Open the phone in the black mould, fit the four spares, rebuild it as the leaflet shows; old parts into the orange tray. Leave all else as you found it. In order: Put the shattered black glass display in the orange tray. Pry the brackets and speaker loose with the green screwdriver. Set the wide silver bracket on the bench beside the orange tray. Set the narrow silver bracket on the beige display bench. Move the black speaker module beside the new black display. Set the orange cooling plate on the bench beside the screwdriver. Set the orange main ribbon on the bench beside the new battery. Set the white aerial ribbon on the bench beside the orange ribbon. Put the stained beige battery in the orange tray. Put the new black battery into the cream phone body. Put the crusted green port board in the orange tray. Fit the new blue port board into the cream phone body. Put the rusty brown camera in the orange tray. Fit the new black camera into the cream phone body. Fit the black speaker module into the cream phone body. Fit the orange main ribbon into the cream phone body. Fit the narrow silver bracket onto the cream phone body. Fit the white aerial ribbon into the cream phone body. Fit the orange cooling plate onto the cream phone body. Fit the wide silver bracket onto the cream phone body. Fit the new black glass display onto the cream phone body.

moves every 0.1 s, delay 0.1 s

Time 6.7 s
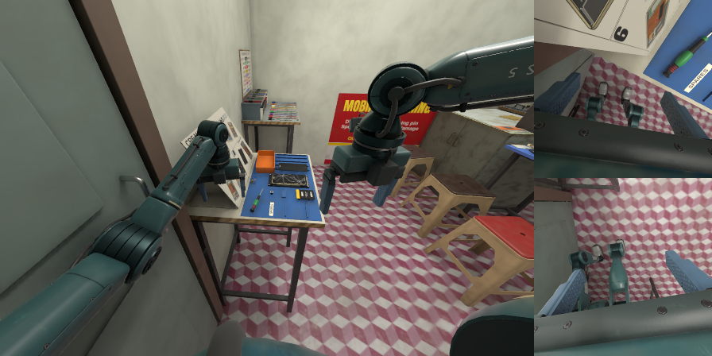C535 R543568316500600500598500517110e604496276 L465599360501600500599499517110e439573295

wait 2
B500498501
B500496503
B500494505
B500492506
B500490508
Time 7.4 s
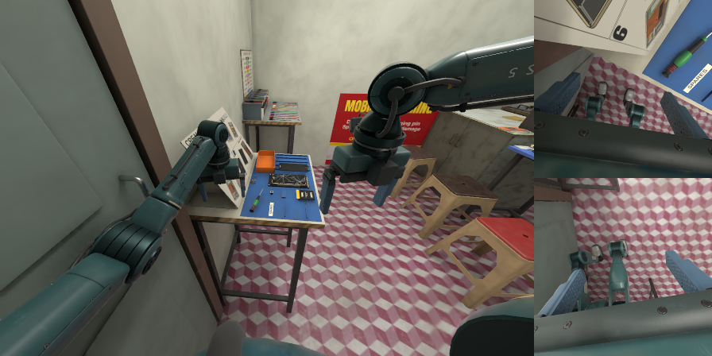C535 R543568316500600500598500517110e604496276 L465599360501600500599499517110e439573295

B500488509
B500486510
B500484511
B499483513
B499481515
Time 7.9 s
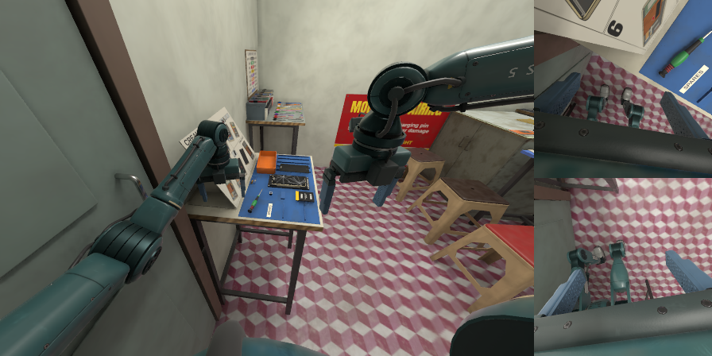C535 R543568316500600500598500517110e604496275 L465599360501600500599499517110e438573295

B500479516
B500478517
B500476518
B500474519
B500473521
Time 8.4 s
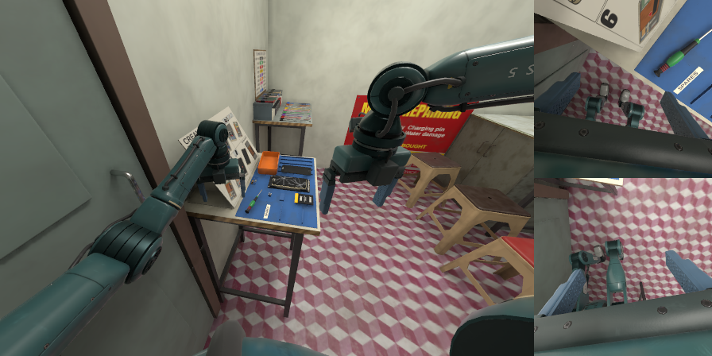C535 R543568316500600500598500517110e603496275 L465599360501600500599499517110e438573295

B500472522
B500470523
B500468523
B500467524
B500467525
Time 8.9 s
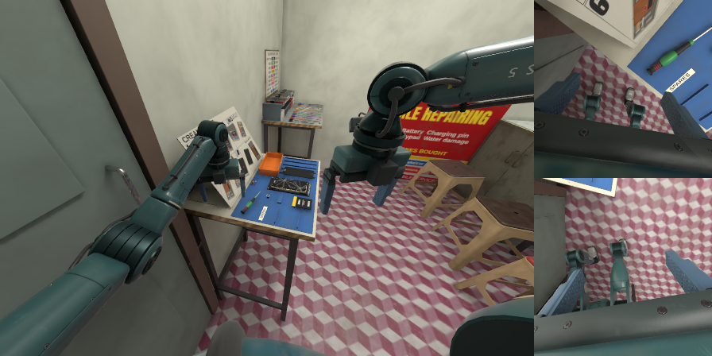C535 R543568316500600500598500517110e603496275 L465599360501600500599499517110e438573295

B500466527
B500464527
B500463528
B500463528
B501462529
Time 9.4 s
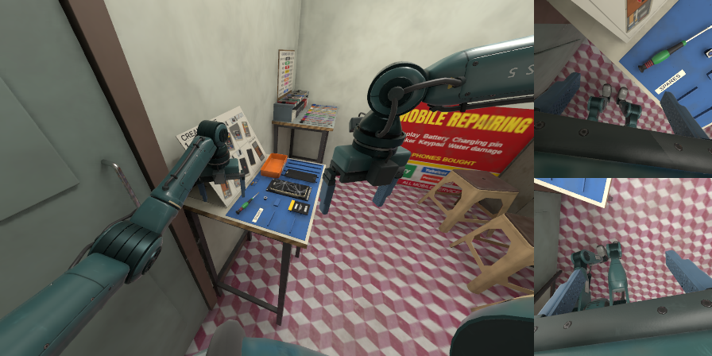C535 R542568316500600500598500517110e603496275 L465599360501600500599499517110e437573295

B501461529
B500460530
B500460530
B500460530
B500460530
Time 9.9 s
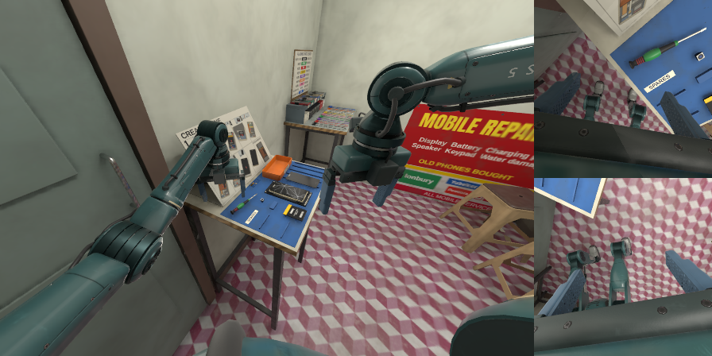C535 R543568316500600500598500517110e603496275 L465599360501600500599499517110e438573295

B500460531
B501459531
B501459531
B500460531
B500460530
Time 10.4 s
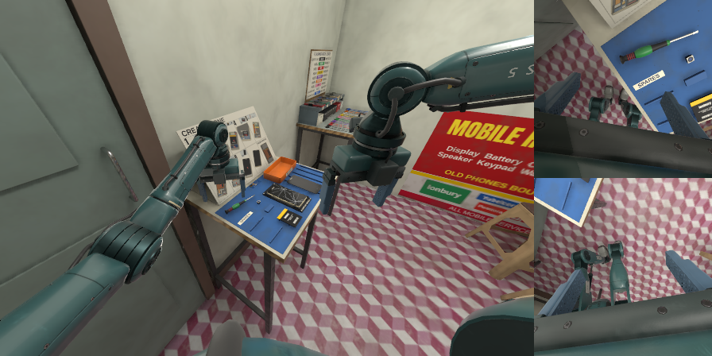C535 R543568316500600500598500517110e603495274 L465599360501600500599499517110e437573295

B500460530
B500461530
B500461530
B500462529
B500462528
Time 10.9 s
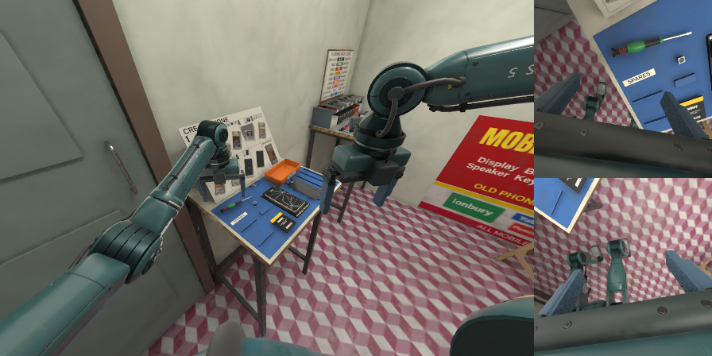C535 R543568316500600500598500517110e603496275 L465599360501600500599499517110e438573295

B501463527
B501464527
B500465527
B500466526
B500467525
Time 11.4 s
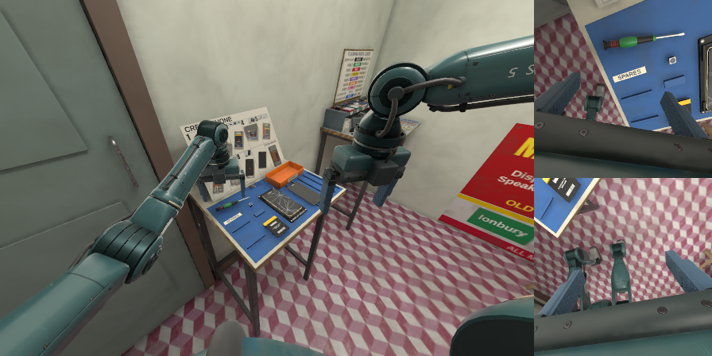C535 R543568316500600500598500517110e603496275 L465599360501600500599499517110e438573295

B500469524
B500470523
B500471522
B500472521
B500474519
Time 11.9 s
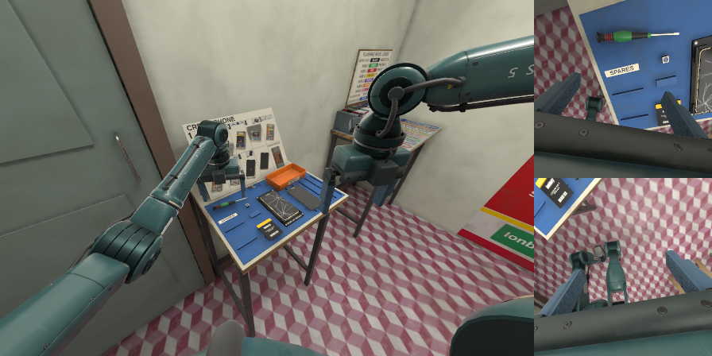C535 R543568316500600500598500517110e603496275 L465599360501600500599499517110e438573295

B500476518
B500477517
B500478516
B499480515
B499482514
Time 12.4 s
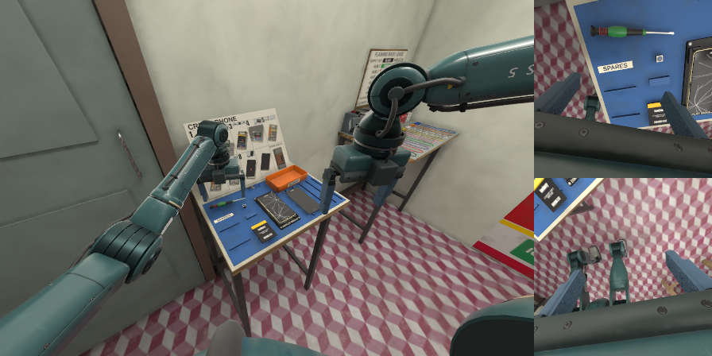C535 R543568316500600500598500517110e603496275 L465599360501600500599499517110e438573295

B500484512
B500486511
B500488509
B500490508
B500492506
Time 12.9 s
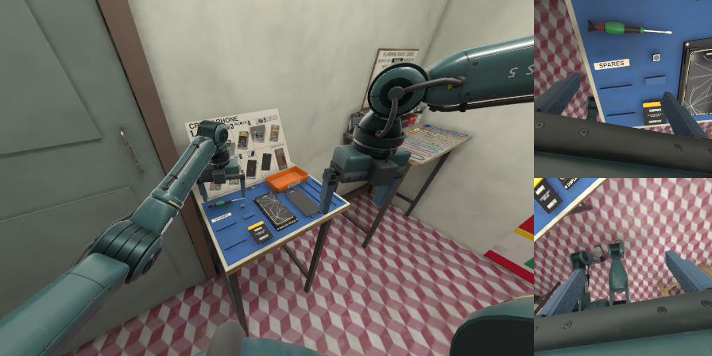C535 R543568316500600500598500517110e604496276 L465599360501600500599499517110e438573295

B500494505
B500495504
hold
B500498501
B501497502
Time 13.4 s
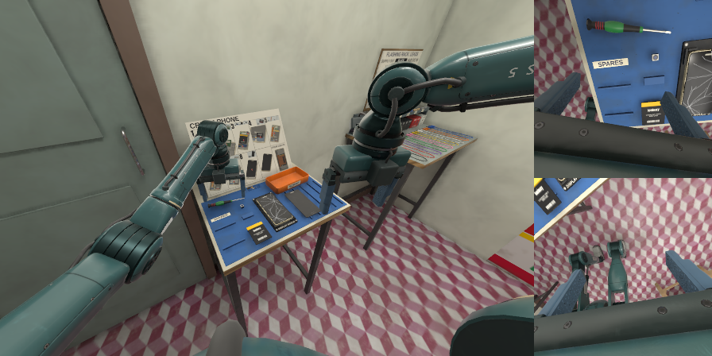C535 R543568316500600500598500517110e604496276 L465599360501600500599499517110e439573295

B503493504
B504489507
B505485509
B507481512
B509477514
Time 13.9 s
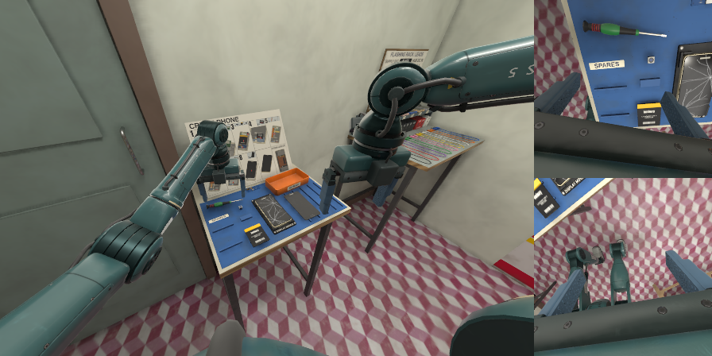C535 R543568316500600500598500517110e604496275 L465599360501600500599499517110e438573295

B510473516
B511471518
B512469519
B513467521
B513465522
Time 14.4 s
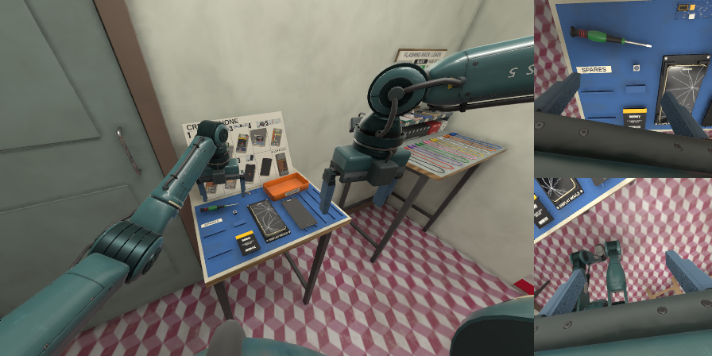C535 R543568316500600500598500517110e603496274 L465599360501600500599499517110e438573294

B514463523
B514463523
B514462523
B514463523
B514463523
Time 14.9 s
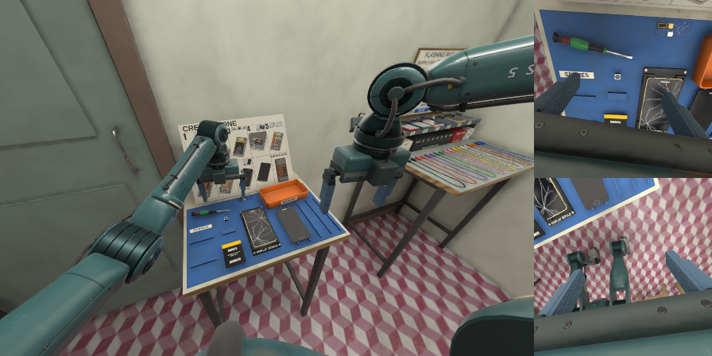C535 R543568316500600500598500517110e603495274 L465599360501600500599499517110e438573294

B514464522
B513466521
B513468520
B512470519
B510472517
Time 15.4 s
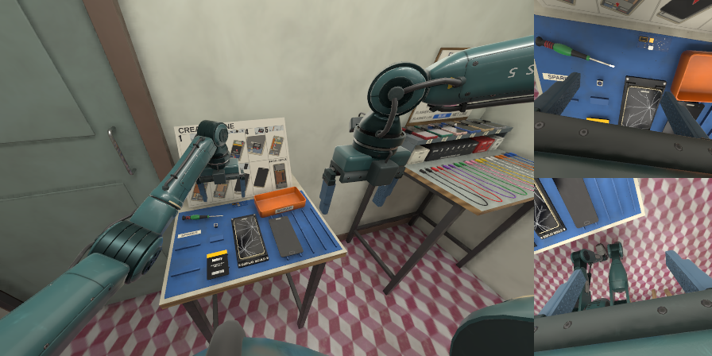C535 R543568316500600500598500517110e603496275 L465599360501600500599499517110e438573294

B509475515
B508479513
B506483511
B505487509
B504490506
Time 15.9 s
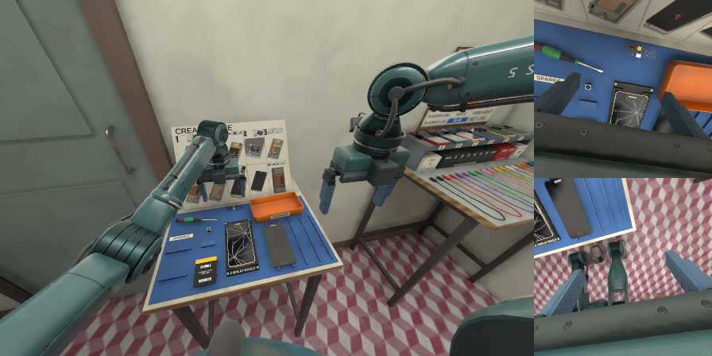C535 R543568316500600500598500517110e604495275 L465599359501600500599499517110e438573294

B502494503
hold
hold
hold
hold
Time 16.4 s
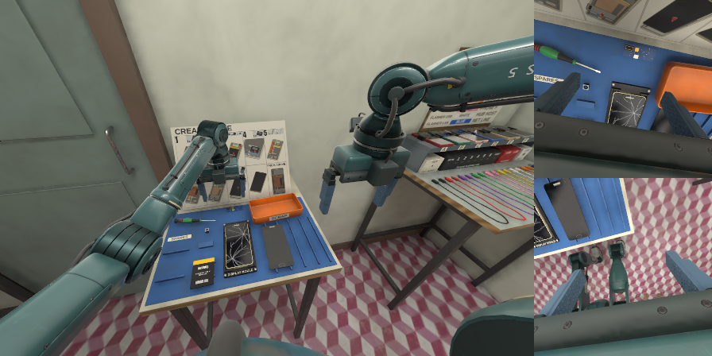C535 R543568316500600500598500517110e604496276 L465599360501600500599499517110e439573295

hold
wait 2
R501500500500501500500
R503499501500503500500
R507498503501507501500
R511498505501511502500
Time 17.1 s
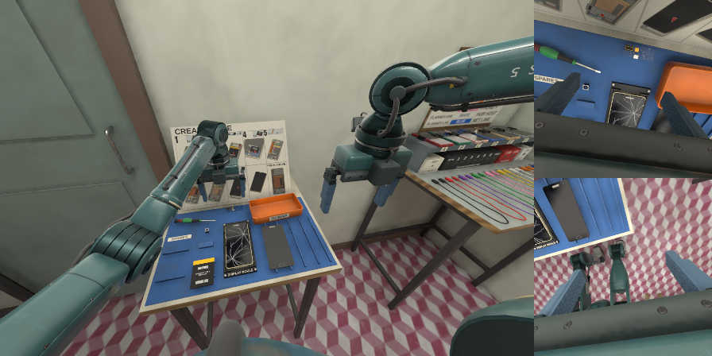C535 R543567316500600501599500514110e605496276 L465599360501600500599499517110e439573295

R514498506501515502500
R518497506502519502500
R521497506502523503500
R524498506501526505500
R525500507500529506500
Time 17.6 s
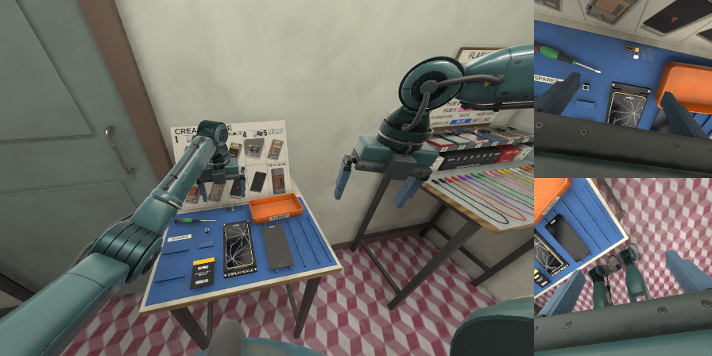C535 R553566319495600504598506479110e611499270 L465599360501600500599499517110e439573295

R526502506500531506500
R526504505499533507500
R524507503497535509500
R522511503495536510500
R518514503494537511500e517534488
